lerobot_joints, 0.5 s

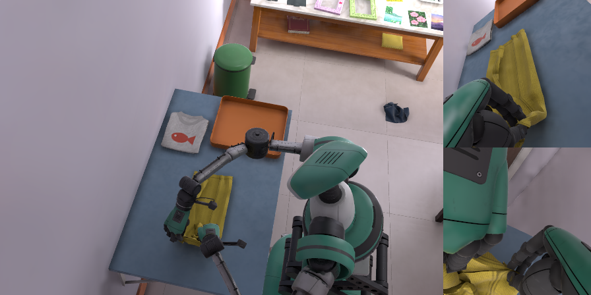R joints 103 5 -81 64 95 -60 -20, 595 153 85, 0 2 -100, 25 97 2, 0, tips 15 39 123, 21 54 126, 4 55 125, -13 49 122, -28 51 109. L joints 87 68 -65 119 102 -66 -27, 472 152 86, 1 2 -100, -27 96 1, 0, tips 15 -40 123, 20 -55 126, 4 -54 125, -13 -49 121, -28 -51 109. Torso joints 124. Base. Camera 347 862 1705, 9 -57 -81, -98 -21 4
{"right_j1.pos": 102.6, "right_j2.pos": 5.1, "right_j3.pos": -80.7, "right_j4.pos": 64.1, "right_j5.pos": 94.6, "right_j6.pos": -59.9, "right_j7.pos": -19.7, "right_grip.pos": 0, "right_thumb_x.pos": 15.3, "right_thumb_y.pos": 39.4, "right_thumb_z.pos": 123.2, "right_index_x.pos": 20.8, "right_index_y.pos": 53.9, "right_index_z.pos": 125.8, "right_middle_x.pos": 4.4, "right_middle_y.pos": 54.6, "right_middle_z.pos": 124.6, "right_ring_x.pos": -12.6, "right_ring_y.pos": 49.2, "right_ring_z.pos": 121.9, "right_little_x.pos": -27.7, "right_little_y.pos": 51.2, "right_little_z.pos": 109.0, "left_j1.pos": 87.1, "left_j2.pos": 67.8, "left_j3.pos": -64.8, "left_j4.pos": 119.5, "left_j5.pos": 101.7, "left_j6.pos": -66.2, "left_j7.pos": -26.6, "left_grip.pos": 0, "left_thumb_x.pos": 14.9, "left_thumb_y.pos": -39.5, "left_thumb_z.pos": 123.2, "left_index_x.pos": 20.3, "left_index_y.pos": -55.2, "left_index_z.pos": 125.8, "left_middle_x.pos": 3.9, "left_middle_y.pos": -54.4, "left_middle_z.pos": 124.6, "left_ring_x.pos": -12.6, "left_ring_y.pos": -49.3, "left_ring_z.pos": 121.4, "left_little_x.pos": -27.6, "left_little_y.pos": -50.8, "left_little_z.pos": 109.3, "t1.pos": 123.9, "forward.pos": 0.0, "left.pos": 0.0, "turn_left.pos": 0.0}

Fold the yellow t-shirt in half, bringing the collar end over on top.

{"right_j1.pos": 105.2, "right_j2.pos": 13.5, "right_j3.pos": -77.3, "right_j4.pos": 71.1, "right_j5.pos": 98.9, "right_j6.pos": -63.1, "right_j7.pos": -20.6, "right_grip.pos": 0, "right_thumb_x.pos": 17.2, "right_thumb_y.pos": 56.5, "right_thumb_z.pos": 116.1, "right_index_x.pos": 20.4, "right_index_y.pos": 41.1, "right_index_z.pos": 120.8, "right_middle_x.pos": 4.6, "right_middle_y.pos": 51.4, "right_middle_z.pos": 123.2, "right_ring_x.pos": -12.6, "right_ring_y.pos": 49.2, "right_ring_z.pos": 121.8, "right_little_x.pos": -27.5, "right_little_y.pos": 51.4, "right_little_z.pos": 109.0, "left_j1.pos": 95.9, "left_j2.pos": 58.1, "left_j3.pos": -65.3, "left_j4.pos": 117.8, "left_j5.pos": 100.0, "left_j6.pos": -73.4, "left_j7.pos": -15.9, "left_grip.pos": 0, "left_thumb_x.pos": 17.2, "left_thumb_y.pos": -56.5, "left_thumb_z.pos": 116.1, "left_index_x.pos": 20.0, "left_index_y.pos": -43.4, "left_index_z.pos": 121.6, "left_middle_x.pos": 4.4, "left_middle_y.pos": -50.6, "left_middle_z.pos": 122.7, "left_ring_x.pos": -12.5, "left_ring_y.pos": -49.7, "left_ring_z.pos": 121.1, "left_little_x.pos": -27.5, "left_little_y.pos": -50.7, "left_little_z.pos": 109.3, "t1.pos": 123.8, "forward.pos": 0.0, "left.pos": 0.0, "turn_left.pos": 0.0}
